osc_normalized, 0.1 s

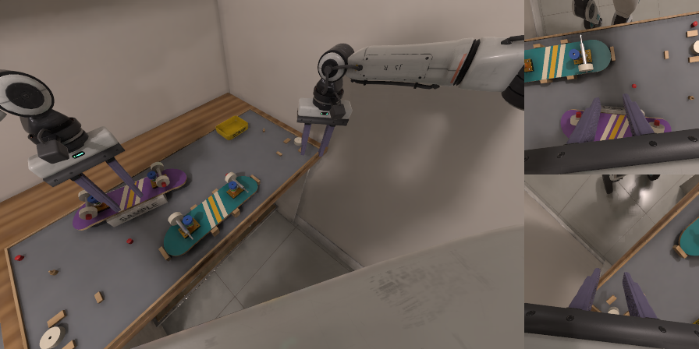R 514 -295 919, -1 0 -100, 40 92 -1, 45. L 465 233 946, -14 -8 -99, -50 86 0, 44. Base. Camera 142 -21 1348, 59 -17 -79, -28 -96 0

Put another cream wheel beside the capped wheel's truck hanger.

[0.100, -0.025, -0.029, -0.083, -0.127, -0.108, 0.29, 0.003, 0.037, -0.012, 0.022, -0.051, 0.002, 0.31, 0.000, 0.000, 0.000]
